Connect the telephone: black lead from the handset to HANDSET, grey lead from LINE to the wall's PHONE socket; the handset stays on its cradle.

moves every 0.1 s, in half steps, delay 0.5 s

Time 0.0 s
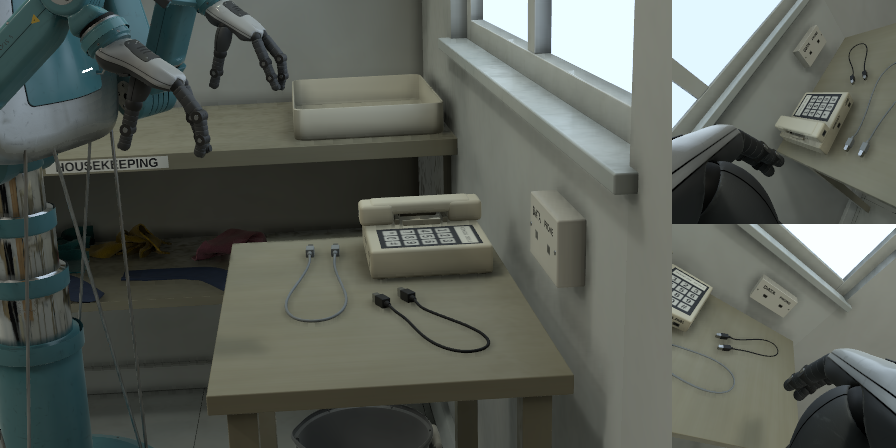C515 R440562587500600500592500462096t515488623i521606624m504606625e359556595 L457559695500600500408500538096t515512623i521394624m504394625e407567738

hold
B502498500
B509492500
B518483501
B527475501
B534469501
B539464501
B543460501
B546457501
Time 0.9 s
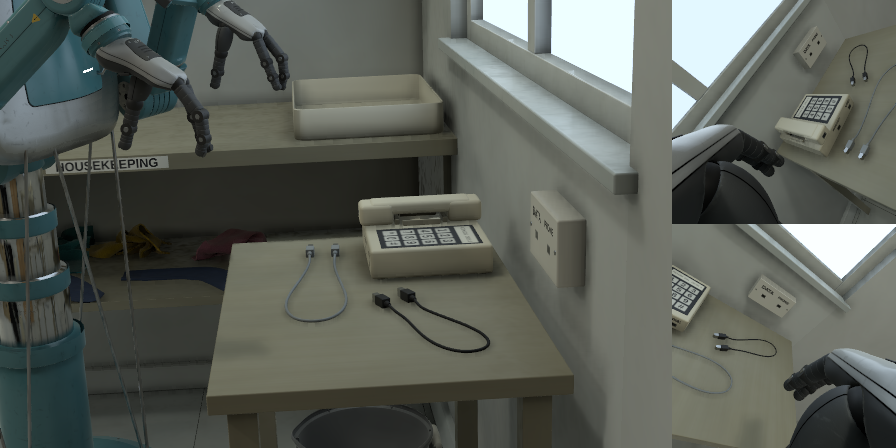C515 R442562583500600500593500462096t515488623i521606624m504606625e361556591 L459559691500600500407500538096t515512623i521394624m504394625e409567733

B547456501
B545457502
B542460502
B538465501
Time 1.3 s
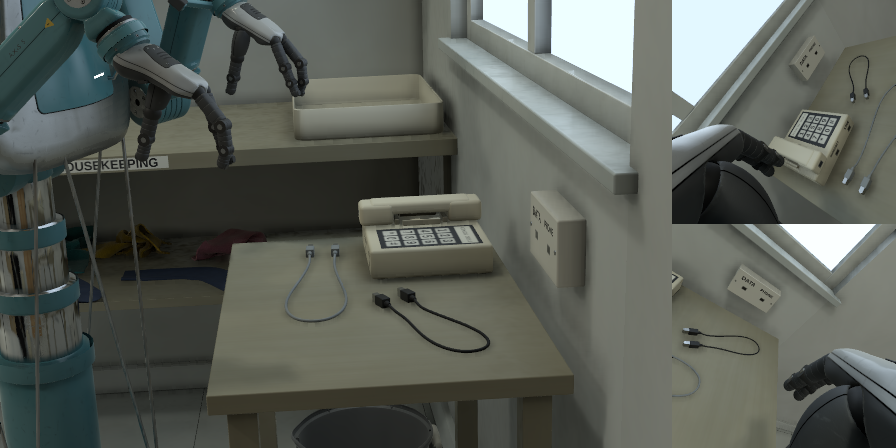C515 R452562562500600500593500462096t515488623i521606624m504606625e371556570 L469559670500600500407500538096t515512623i521394624m504394625e419567713

B533470501
B526476501
B517484500
B508492500
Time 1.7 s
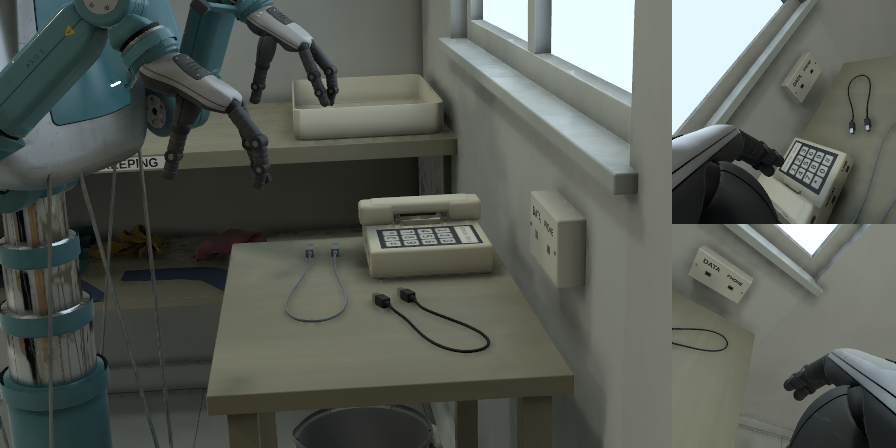C515 R464562537500600500593500463096t515488623i521606624m504606625e383556545 L481559645500600500407500537096t515512623i521394624m504394625e430567688

hold
hold
hold
hold
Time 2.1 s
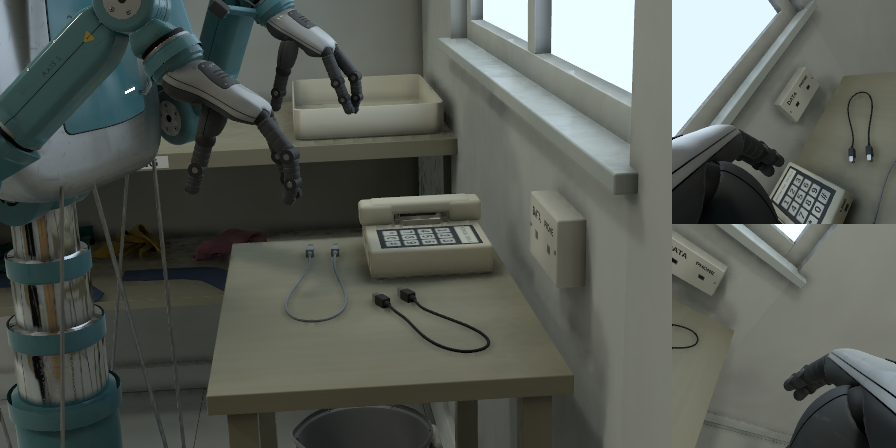C515 R471562522500600500593500463096t515488623i521606624m504606625e390556530 L488559630500600500407500537096t515512623i521394624m504394625e437567673

hold
hold
hold
R500506500 L500506500
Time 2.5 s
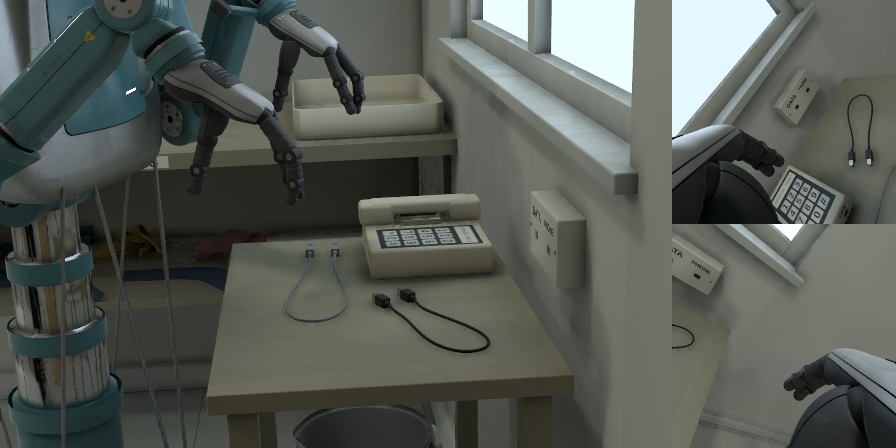C515 R471562522500600500593500463096t515488623i521606624m504606625e390556530 L488559630500600500407500537096t515512623i521394624m504394625e437567673

R500518500e500516496 L500518500e496518495
R500536500e500534491 L500534500e496536486
R501550498e500546491 L501548498e491548483
R503556499e497548494 L503556499e483550486
R500554500e497546494 L500556500e482548488
R499548502e499546493 L500552500501500503500e491546491
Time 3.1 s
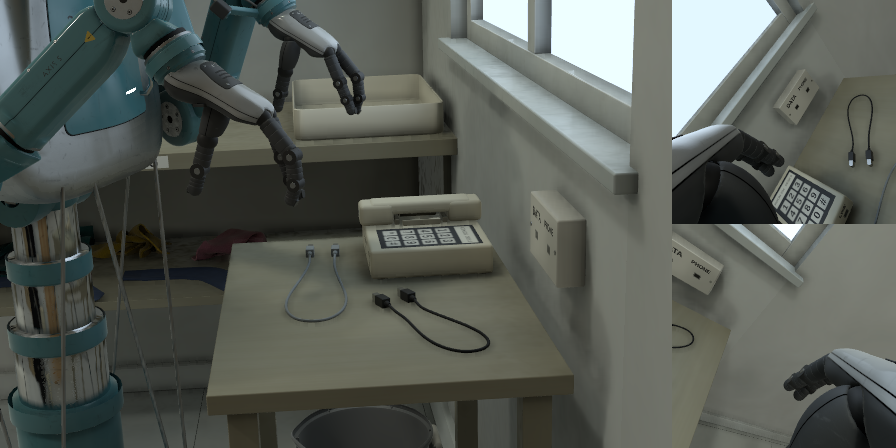C515 R471563522500600500593500463096t515488623i521606624m504606625e390557529 L488560630500600500407500537096t515512623i521394624m504394625e436569673

R500542500e504542493 L503550499e501544494
R500540500e504542493 L505552498503500504500e504544497
R498538499e503540490 L503550499503500504500e504544497
R498528499e507538488 L501540498501500503500e512542491
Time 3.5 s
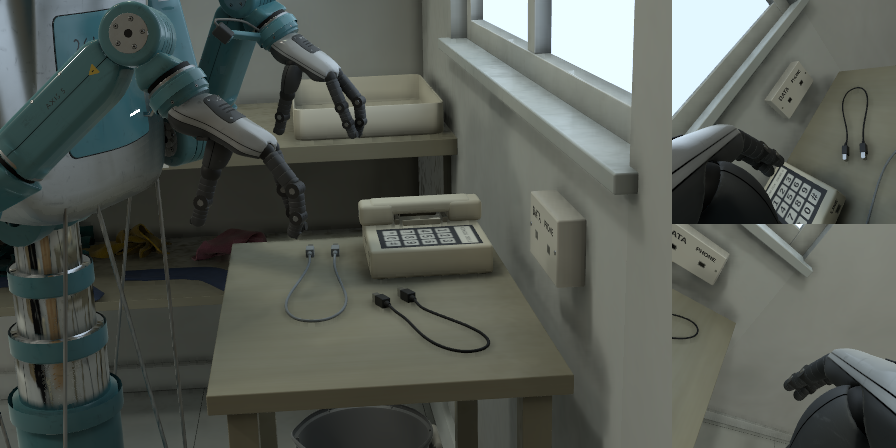C515 R472574522500600500593500463096t515488623i521606624m504606625e389568528 L488571630500600500407500537096t515512623i521394624m504394625e433579670

Re509524489 L501520498e512528491
hold
hold
hold
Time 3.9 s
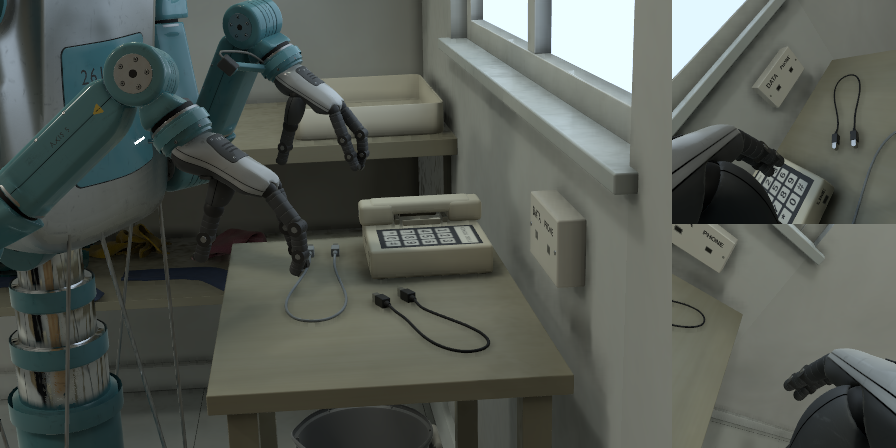C515 R472583522500600500593500463096t515488623i521606624m504606625e389577526 L489582630497600501407497537096t515512623i521394624m504394625e433589669

hold
hold
Li499500500m500504500
Li498500500m500524497
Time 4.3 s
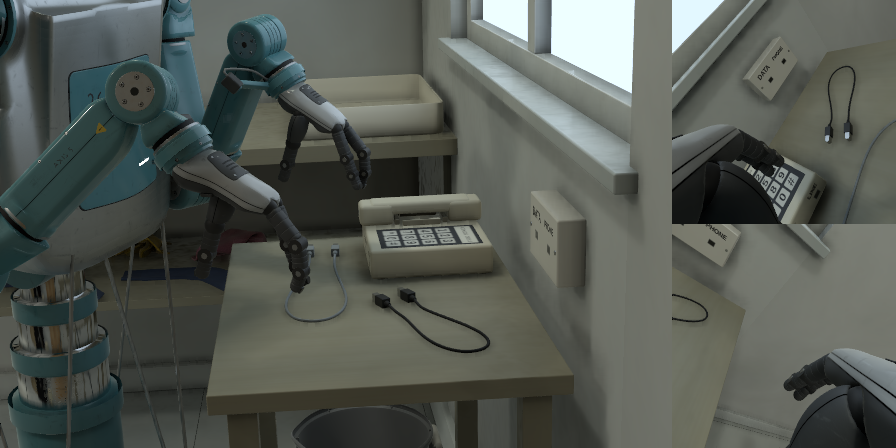C515 R472585522500600500593500463096t515488623i521606624m504606625e391580525 L489586630497600501407496537096t515512623i521394624m504394625e435592668

Li496500500m501551480
Li495500500m502555456
Lm501535456
Lm501513473
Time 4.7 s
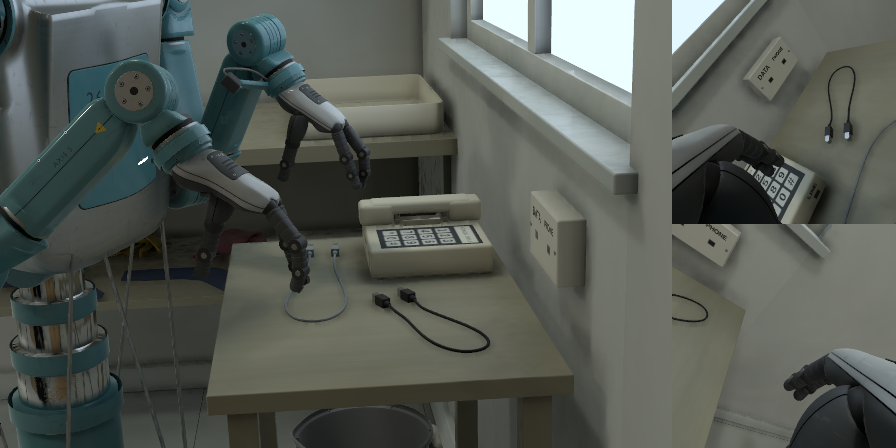C515 R471586522500600500593500463096t515488623i521606624m504606625e390580525 L489586630497600501407496537096t515512623i521394624m504394625e435592668

hold
Lm501501495
hold
Ri499500500m500496500 Lm500500497
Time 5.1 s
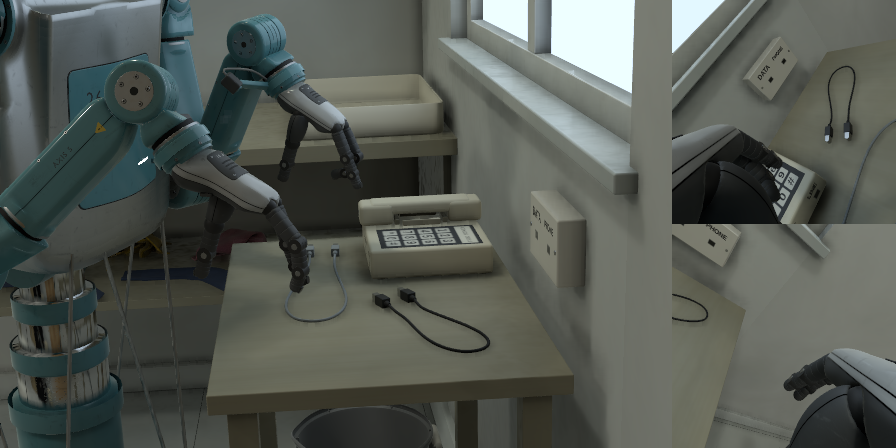C515 R471586522500600500593500463096t515488623i521606624m504606625e390580525 L489586630497600501407496537075t515512623i517395624m505451595e435592668

Ri497500500m500476497
Ri496500500m501449480
Ri495500500m502445456
Rm502465456
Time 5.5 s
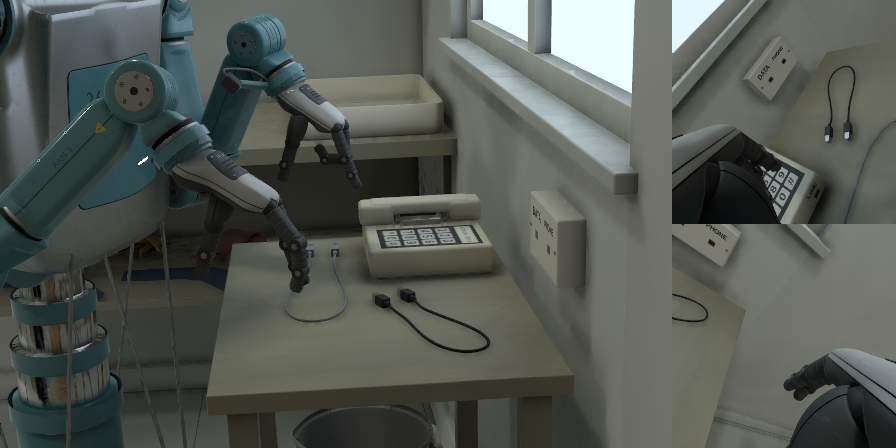C515 R471586522500600500593500463096t515488623i521606624m504606625e390580525 L489586630497600501407496537071t515512623i515396624m506457576e435592668

Rm501487473
hold
Rm500499495
hold
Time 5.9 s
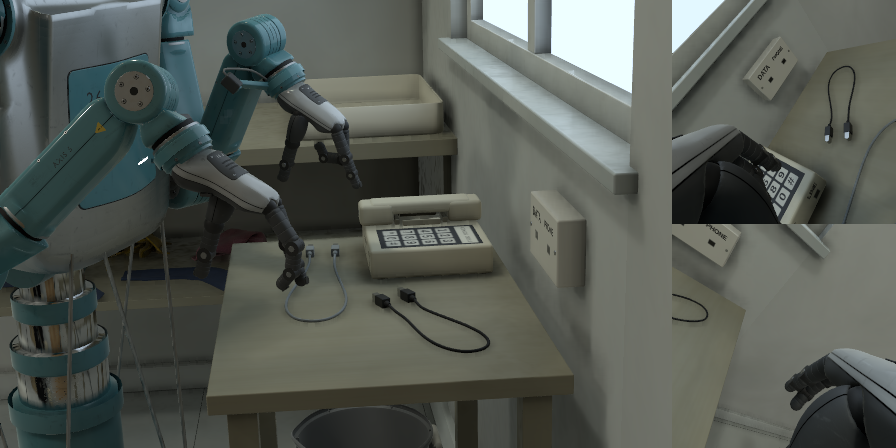C515 R471586522500600500593500463083t515488623i518605624m505567615e390580525 L489586630497600501407496537071t515512623i515396624m506457575e435592668

hold
hold
R503504515501498498500t500502501i500492502 Lt500498501i500503501
R509508533500496496500t500507502i500487502 Lt500493501i500509501
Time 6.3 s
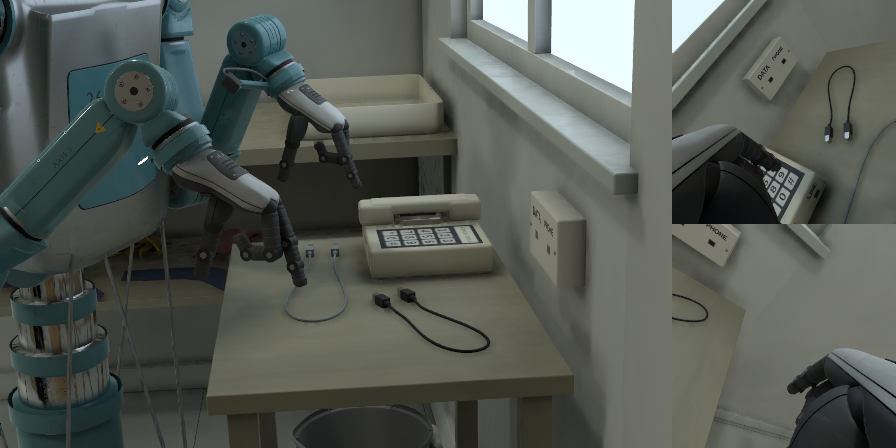C515 R471586522500600500593500463072t515488623i515605624m506544578e390580525 L489586630497600501407496537071t515512623i515396624m506457575e435592668

R516514557500494491500t500512501i500484501 Lt500488501i500513501
R522520576502492488500t500512501i500488500 Lt500487501
R526526590503490486500t500510500i500490500 Lt500490500
R528530593503490486500i500488500 Lt500495499i500506499
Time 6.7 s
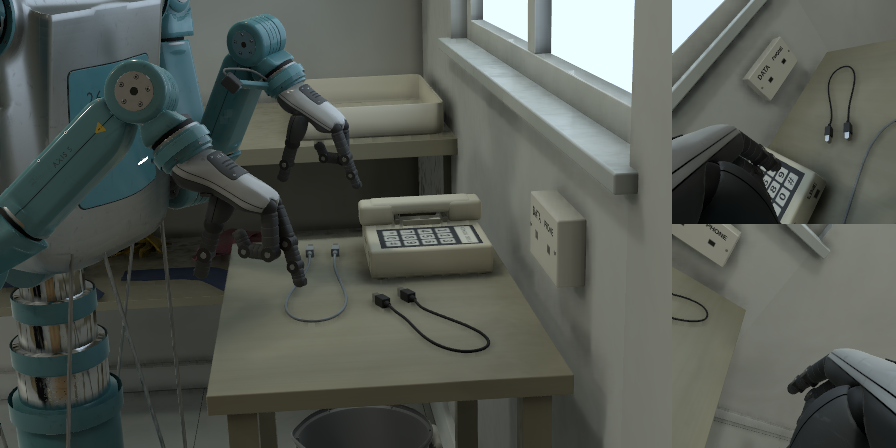C515 R472586522500600500593500463072t515488623i515605624m506544575e390580525 L489586630497600501407496537071t515512623i515396624m506457575e435592668

R527532595503490486500t500504498i500494500 Lt500497498i500510499
R525534594503490486500t500508499i500496500 Lt500492500i500511500
R526536592503490486500t500511500i500497500 Lt500489500i500505500
R526538592502490485500t500501500i500498500 Lt500498500i500501500
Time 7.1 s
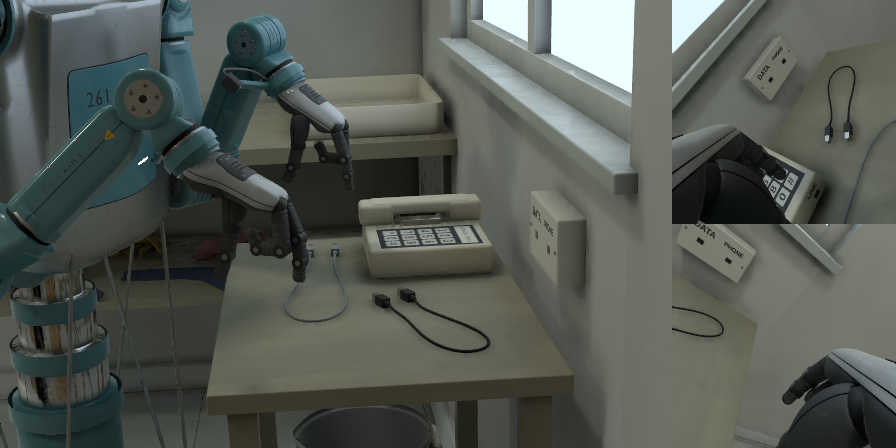C515 R476589535507600501594494468050t515500626i515587625m506544575e390585533 L489586630497600501407496537051t515499626i516410626m506457575e435592668

R526540592502490485500t501509500i501487498m500500498 Lt500491499i500511498m500500498
R526542590503490486500t500501500i500499500m500500499e495508529 Lt499500500i500502500m500500499
R526542585503490486500t500504500e501502514 Lt500496500
R523538577502490488500t499502500m500500501e507500508 Lt500494500i500504500
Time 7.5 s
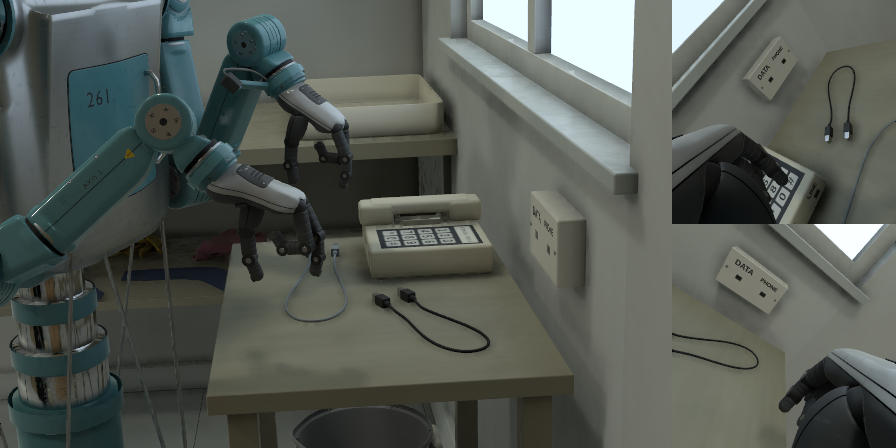C515 R482596556517598504595484474038t515508624i515579626m506544575e389590544 L489586630497600501407496537039t515492625i516420625m506457575e435592668

R516530562503492490500e511500501 Lt502480497i502519496m500500498
R510520540501494494500t500502500e507500499 Lt500498500i500501500m500500501
R505510516 Lt500504500i499492501
R502502505 Lt499509501
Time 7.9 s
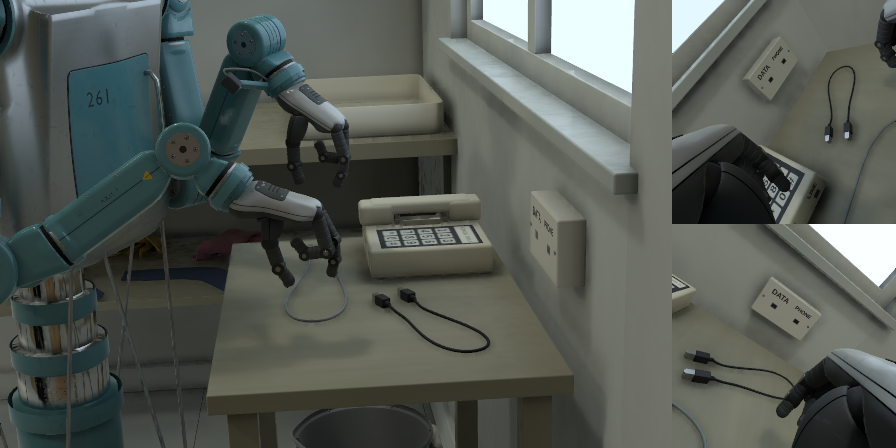C515 R488605575527596507595475481028t515515624i516573625m506544573e389592552 L489586630497600501407496537030t515486624i515426625m506457573e435592668

hold
hold
R500508500
R502516501
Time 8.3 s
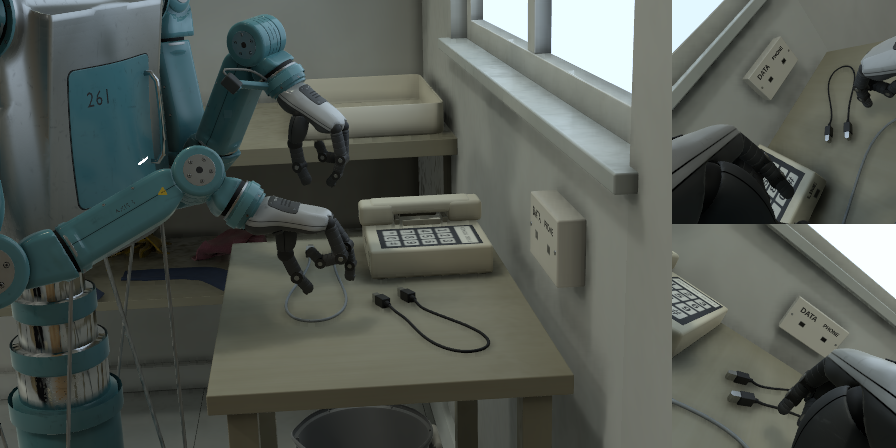C515 R491610587532594509594469486028t515517624i515576626m506544574e390592552 L489586630496600501407496537017t516476624i516433624m506457573e435592668

R502526501
R503532499
R503526490503502499500
R504516477 L502500501
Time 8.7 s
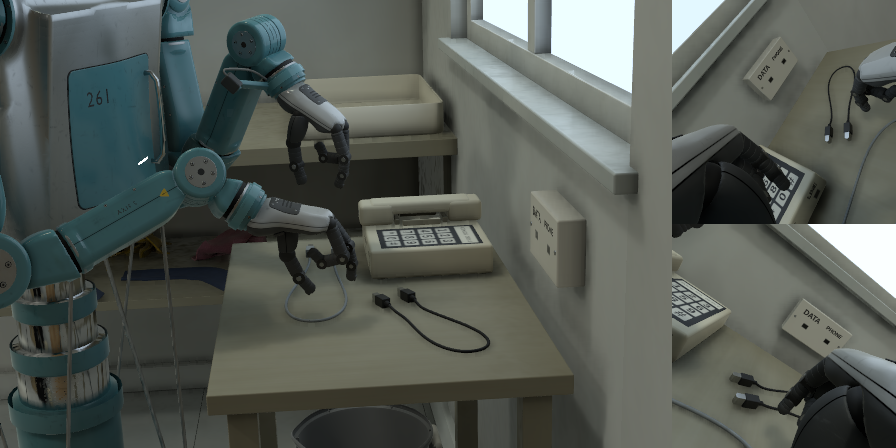C515 R491610587532594510594469486028t515517624i515576626m506544574e390592553 L489586630497600501407496537028t515483624i515424625m506457574e435592668

R504508461500500500500 L511502501500498500500e509500505
R506504448 L522504501500496500500e521498512
R507504438 L537508503498492499500e537498525
R508504431t498498500 L551512503498488499500e549494536
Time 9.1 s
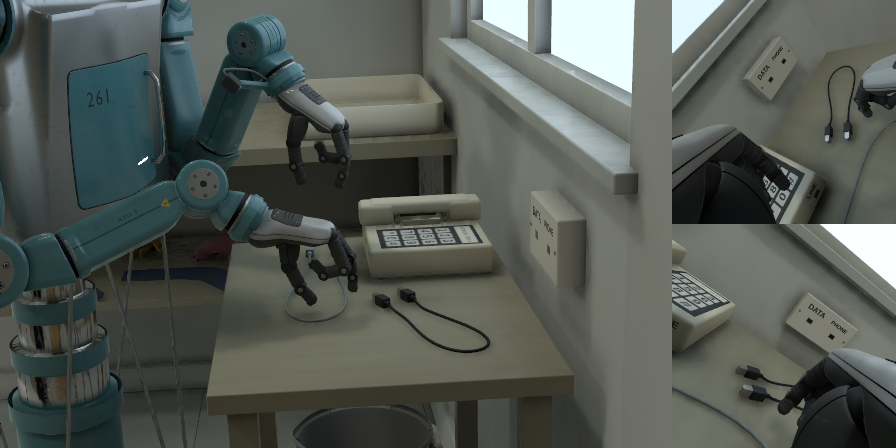C515 R492616587532594510594469486028t515517624i515576626m506544574e389592553 L489586630497600501407496537028t515483624i515424625m506457574e435592668

R507504430 L561514502497486501500e554490539
R508504429 L564514501496484500500e553486536
R508504429t497497500 L564516499497482498500e551486535
R508504429 L564518497497482498500e549484532
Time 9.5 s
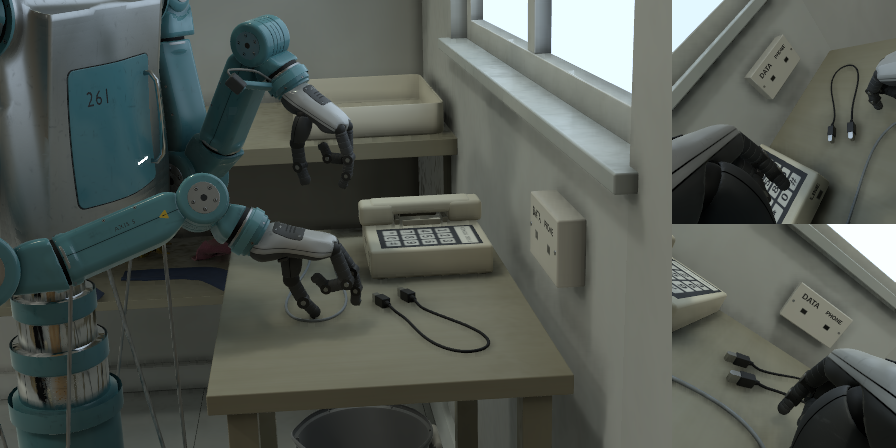C515 R493617579533594510594469485027t517518624i515576626m506544574e388590546 L492586630497600501406496535028t515483624i515424625m506457574e439592671

R507504430 L562520491495480497500e545482525
R507504430t496497500 L560522487495478497500e537484511
R508504429 L553526479494474499500e530486499
R508504429 L546528471494470499500e524488486
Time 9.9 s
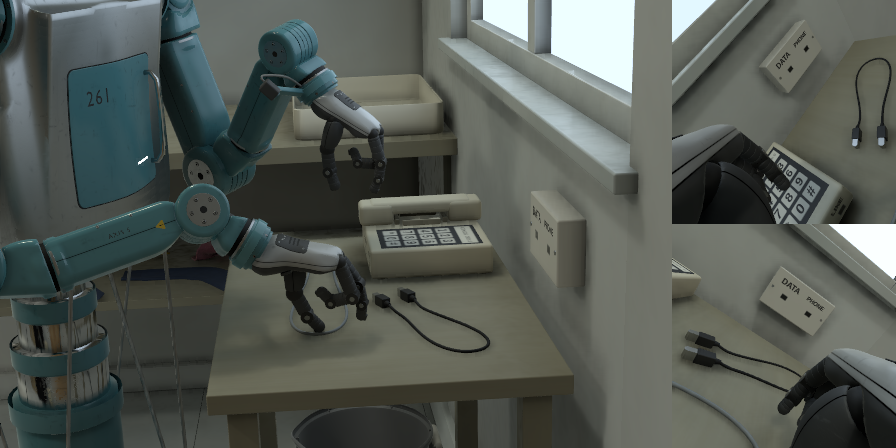C515 R494617564533594510594469485027t517518624i515576626m506544574e388586536 L505589630497600498403497524028t515483624i515423625m506457574e450589679

R507502433 L530530462495468497500e519490478
R506498439 L515530453493468496500e518490476
R503484458 L497530448493468496500e510494469
R499468481499496497500 L484528447494470499500e494500458
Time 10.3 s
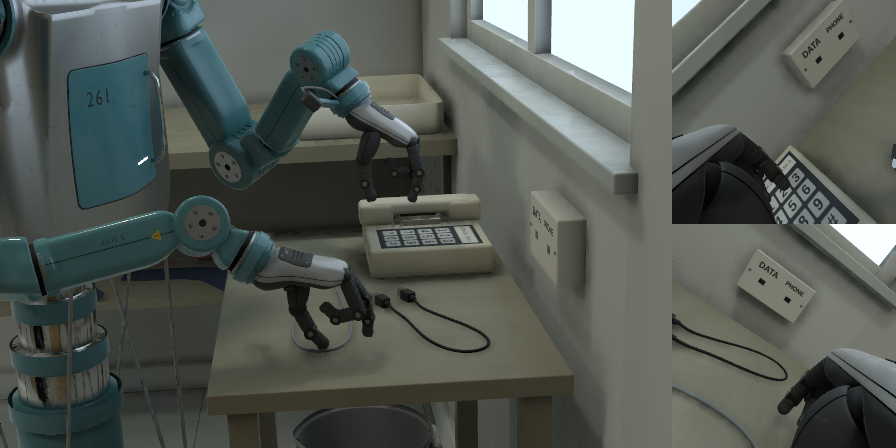C515 R496617550533594510594469485028t516517624i515576626m506544574e388581527 L518594628498600495400499509028t515483624i515423625m506457574e459586681

R494456515500486491500t502501500 L470524447494474499500e482506451
R490454547503476486500t502502500 L465520448495478497500
R487458573504464481500 L458520452497480498500
R485464585504456477500 L456518455496482500500
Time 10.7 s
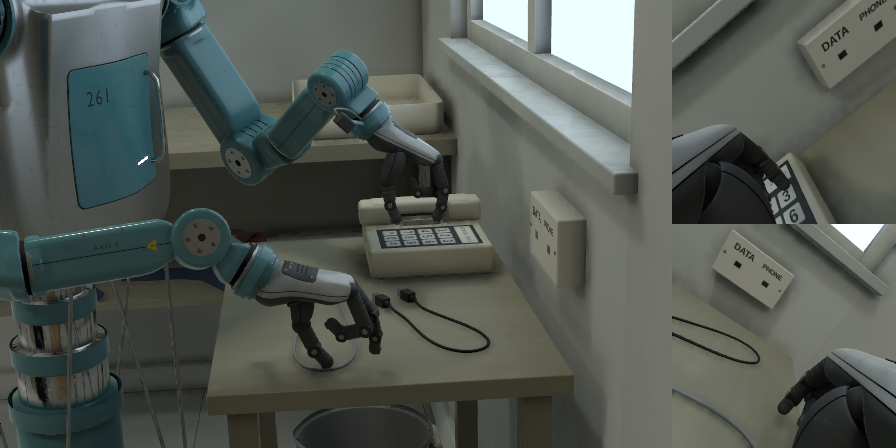C515 R497617537532594510594469485029t513516624i515576626m506544574e388576519 L523601620501600491401500485028t515483624i515423625m506457574e463584676

R485468588505454475500 L455516457496484500500e477500464
R487470582506456476500 L458512461498486499500e494494474
R490478563505466482500 L469508469498490499500e504492484
R493486542504478489500 L479506479e506496490
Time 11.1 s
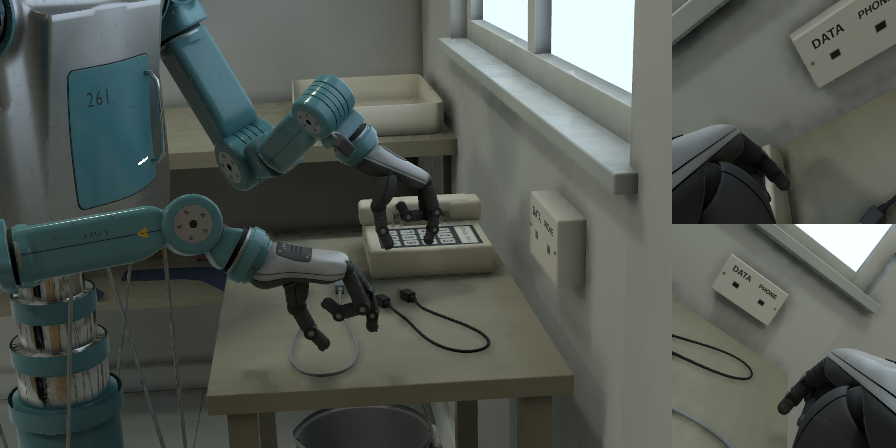C515 R496608542538591516593463497029t514516624i515576626m506544574e386572515 L517605608505599487406500467028t515483624i515423625m506457574e458585665

R497492521501488494500 L489504491499498502500e503498495
R499498506
hold
hold
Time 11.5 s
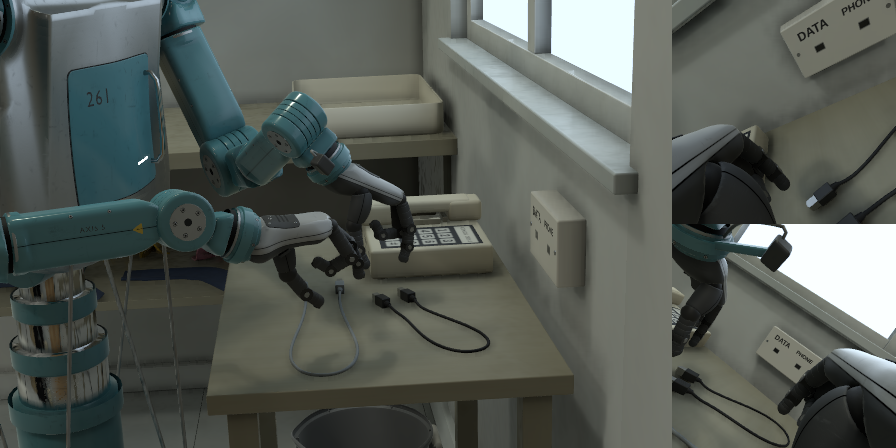C515 R493601561545584531582447523028t515517624i515576626m506544574e388566509 L508609599507599486410500456028t515483624i515423625m506457574e456584659

hold
hold
L502512497496500495500t500495500i500505500
L505524491492500493500
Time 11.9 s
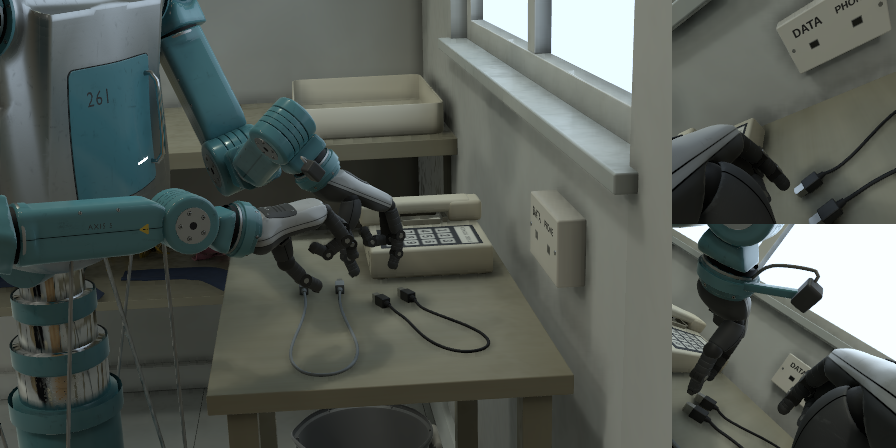C515 R493599565546581535577444529028t515517624i515576626m506544574e389564508 L506609598507599485411499455028t515483624i515423625m506457574e456584659

L506532490490500494500t500495500i500505500
L504534489488500493500t500496500i500505500
L505534491t500496500i500505500
L504530493t500496500i500505500
L503520495t500496500i500505500
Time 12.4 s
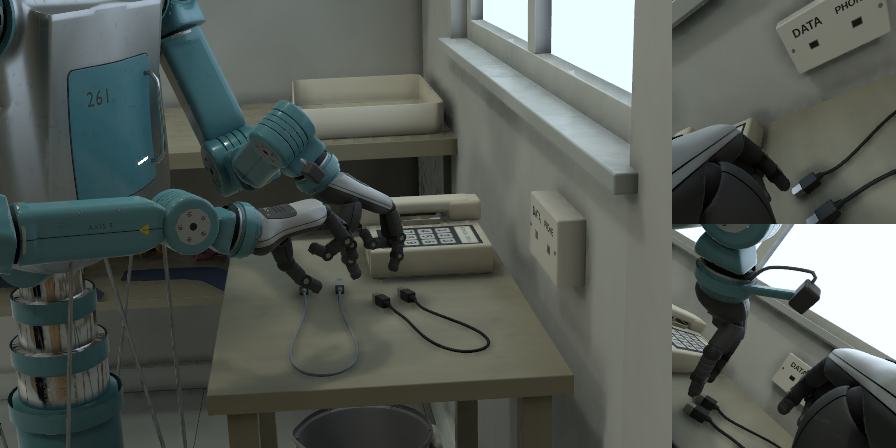C515 R493599565546581535577444529028t515517624i515576626m506544574e389564508 L507612597509598483411500455023t515480624i515427625m506457574e455585660

L501510498t500496500i500505500
Lt500496500i500506500
Lt500496500i500506500
Lt500495500i500506500
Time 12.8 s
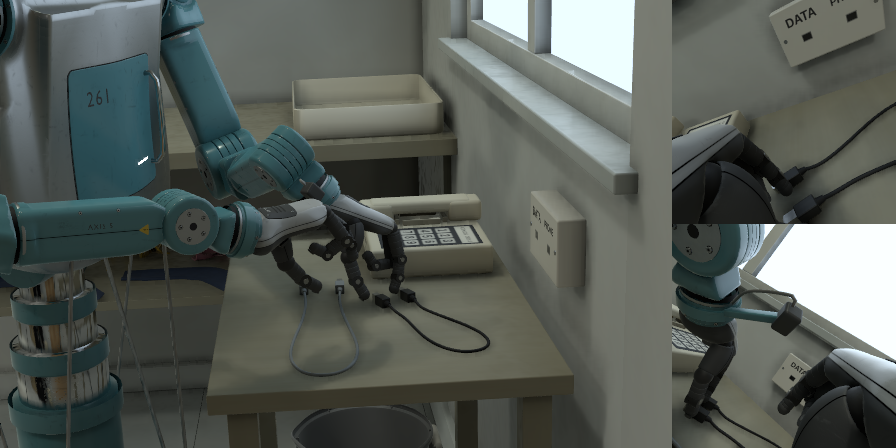C515 R493599565546581535577444529028t515517624i515576626m506544574e389564508 L508619595512597478411501455016t515475624i515432626m506457574e453586661

Lt500495500i500506500
Lt500494500i501506500
Lt500493500i501506500
L502504501t500493499i501506499
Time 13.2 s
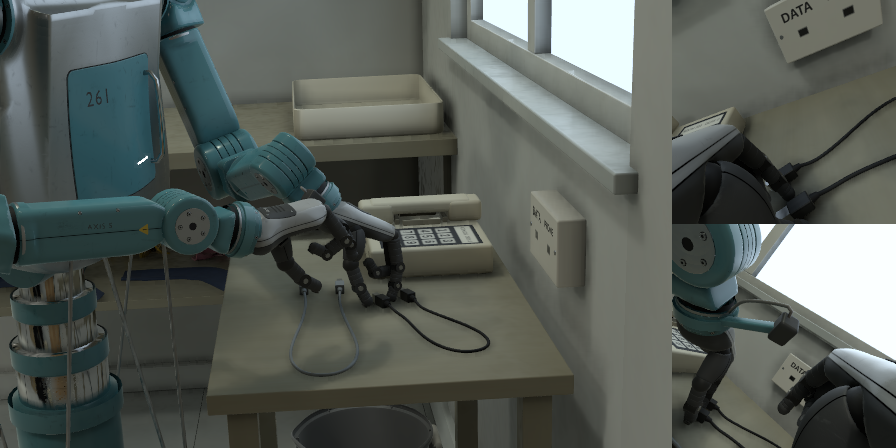C515 R493599565546581535577444529028t515517624i515576626m506544574e389564508 L508619594512597477411500455010t515473625i516438626m506457574e452586661

L502502501t500494498i501505498
L502496501t501489496i502510496m500500497
R501500503501498498500 L501484503499502497500t501485495i502514494
R497498510502494497500 L498470503497508496500t501487496i502512495m500500497
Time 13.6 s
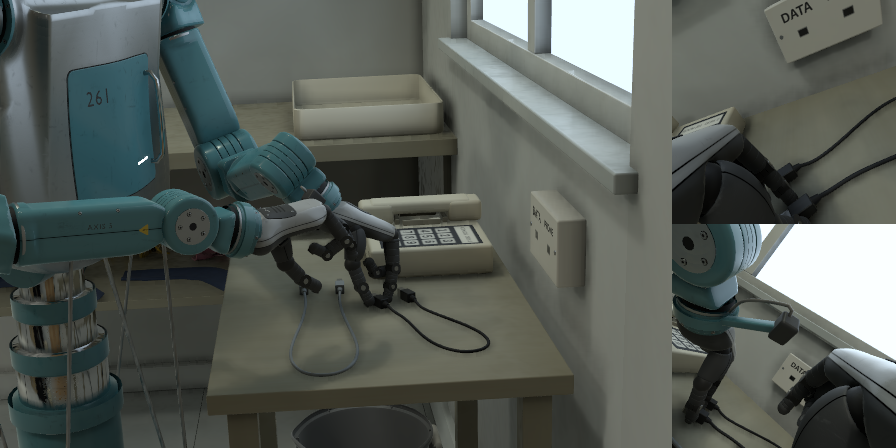C515 R493599565546581535577444529028t515517624i515576626m506544574e389564508 L508619594512597477411500455005t515470625i516444626m506457574e452586661

R495498518502488492500 L493464508497516494500t501492498i501508497m500500497
R494496531503480486500 L489468512492530489500t501493499i501506498m500500497e508508559
R492496539502472480500 L486476517490540485500i501507498m500500497
R491498541503470479500 L481480522489546483500t501492498m500500497
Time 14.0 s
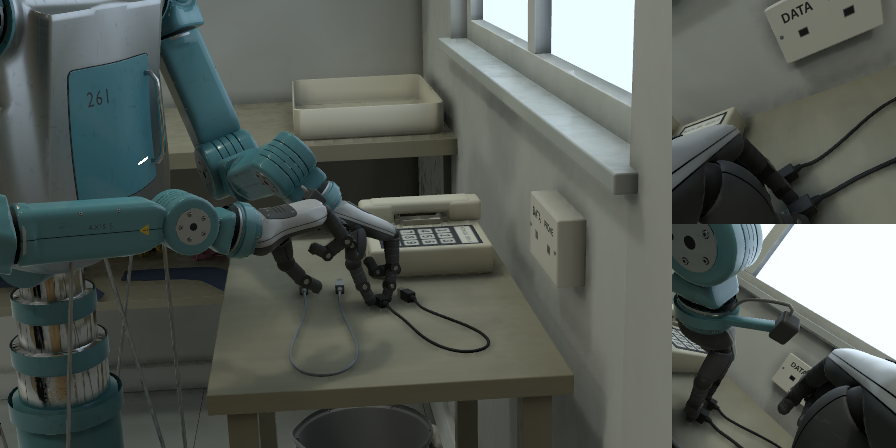C515 R493599565546581536577443529028t515517624i515576626m506544574e389563507 L508618594512596477411501455002t515468624i516445626m506457572e453586661

R489498540503468479500 L482480520487548482500t501491497i501509497m500500497
R487498543503466479500 L480482519487548482500t501493498i501508497m500500497
R490498543504466477500 L481484522486548483500t502492498i502510497m500500497e514480602
R491500541505466478500 L481486522486548483500t502490497i502510496m500499498e519470602
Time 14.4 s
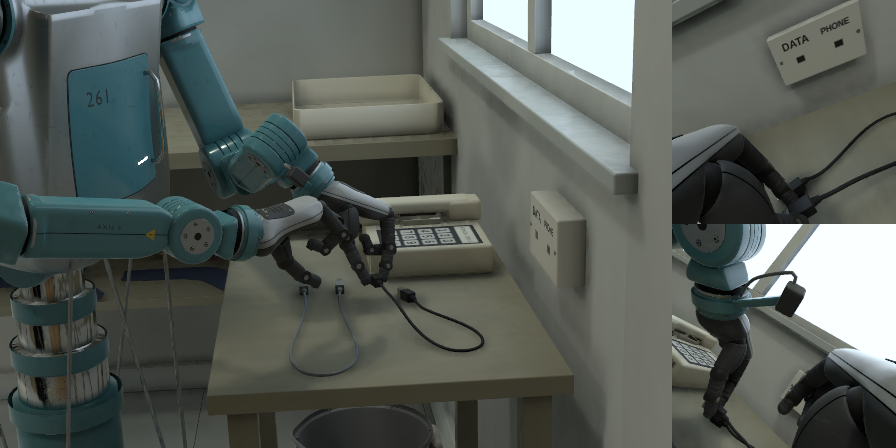C515 R492598572548576544566436538028t515517624i515576626m506544574e397554503 L506611596514594470404506474003t515468625i516445626m506456569e454588672

R492498539504466480500 L482486520487548482500t502488497i502511496m500499498
R494498536503466479500 L480486519487548482500t502487496i502513495
R497498535504468477500 L479486521487550482500t502486496i502514495
R497498535504468477500 L479486521486550483500m500500499
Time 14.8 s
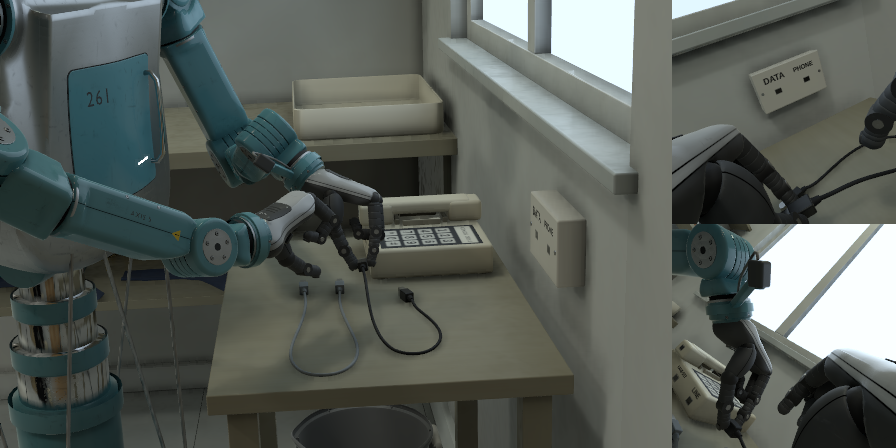C515 R490597580549566557544425550028t515517624i515576626m506544574e409547504 L502607600514589456402519508003t515468625i516445626m506456565e455586693

R498498533503468479500 L480486519486548483500
R498498529503468479500 L481488517486546483500
R500498525502470480500 L482488515488544484500
R501498519502478485500 L486492513491534488500
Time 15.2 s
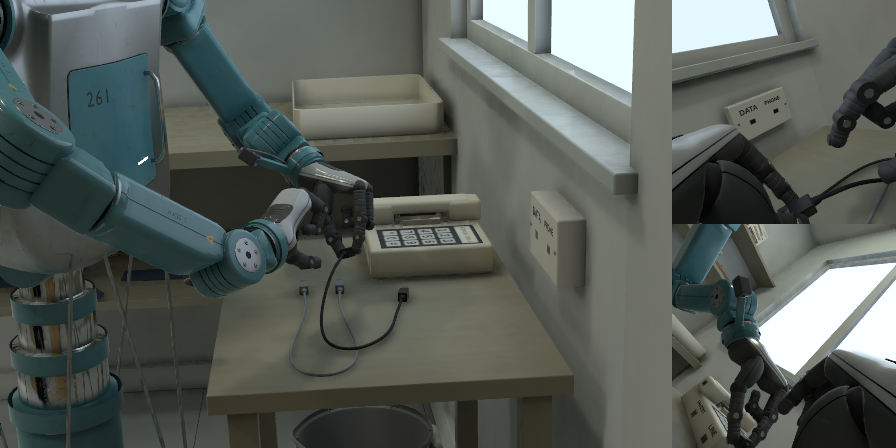C515 R488596589543557570518418555028t515517624i515576626m506544574e419547509 L497604604508583445414534539003t515468624i516445626m506455564e459578712

R502498513503486490500 L491494509495522493500
L494498503497510496500t501490497i501510496
Lt501493499i501506498
R499500502500500500500 Lm500500501
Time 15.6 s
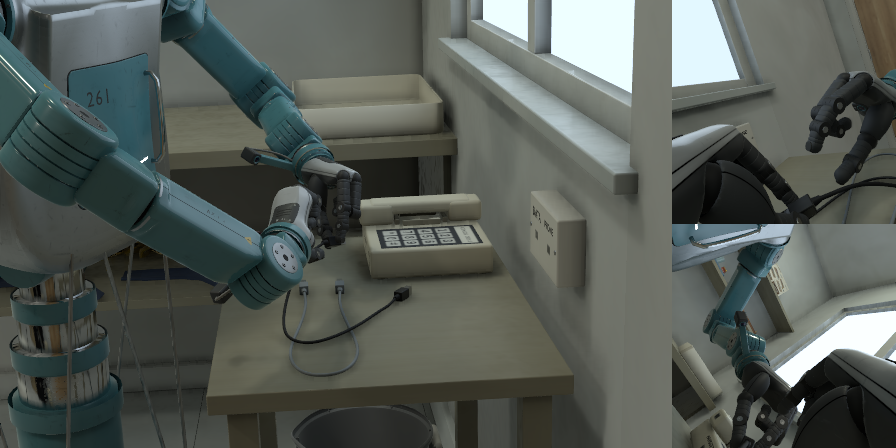C515 R487596595534549580492417554028t515517624i515576626m506544574e428549517 L493601608498577437437548561003t515468625i516446626m506455563e464566723

Lt501493498
R500500500 Lm500500502
hold
R501504503499498497500t501505500i500495500
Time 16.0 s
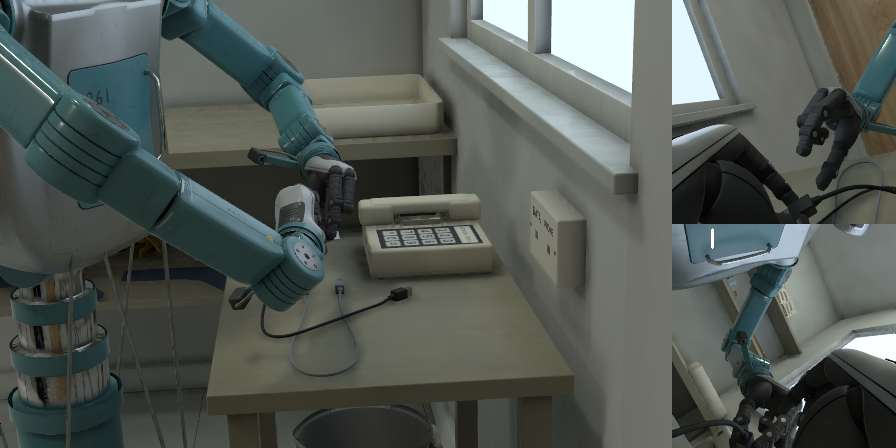C515 R487595597531547583484416553028t515517624i515576626m506544574e430549520 L491600609494576435445552565004t515469625i516445626m506455563e466563725

R500510512500498496500
R501518519501496494500t500505500i499494500
R502522522502494492500t500504500i500494500
R503520523502496492500t500504500i500494500
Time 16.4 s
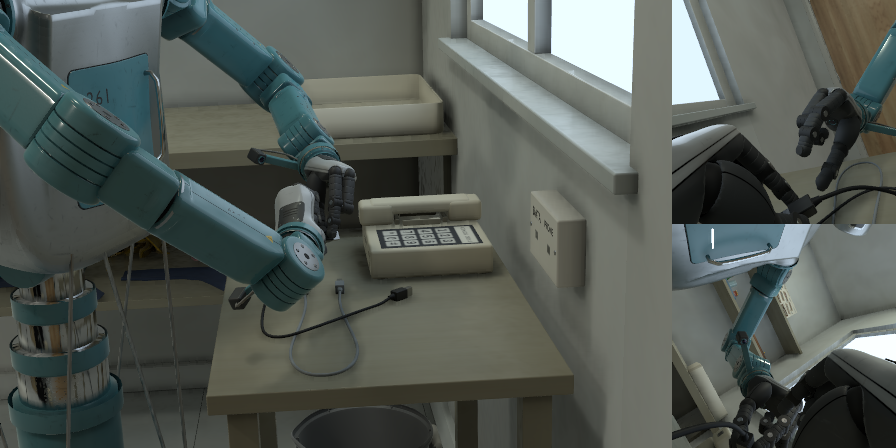C515 R487595597530547583484416553028t515517624i515576626m506544574e430549520 L491600609494576435445552565004t515469625i516445626m506455565e466563725

R507516524500498496500t500504500i500494500
R506512522t500504500i500494500
R504506514t500504500i500494500
R502504505t500504500i501493500
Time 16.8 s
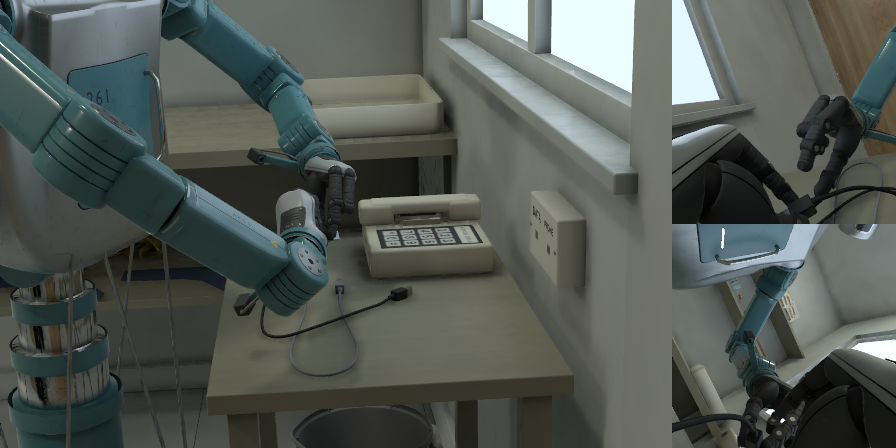C515 R487599601530545584479417551020t515522624i515570626m506544574e432553524 L491600609494576435445552565004t515469624i516445626m506455565e466563725

R502502501t500504500i501493500
Rt499505500i500497500
Rt500505500i500499499
Rt500505500 L500498500
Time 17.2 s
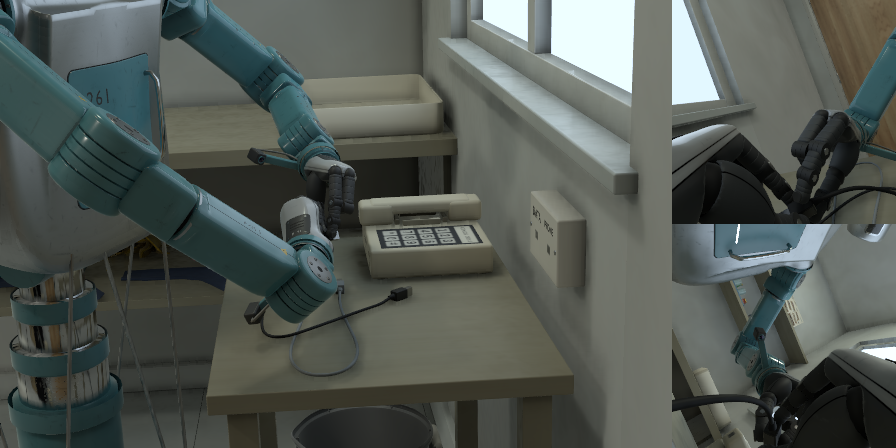C515 R488601605530544585477417551011t515527624i515563626m506544574e434555529 L491600609494576435445552565004t515469624i516445626m506455565e466563725

Rt500505500
Rt500502499i501494499
Rt501506498i502489497m500500498
Rt501510496i502484495m500500497
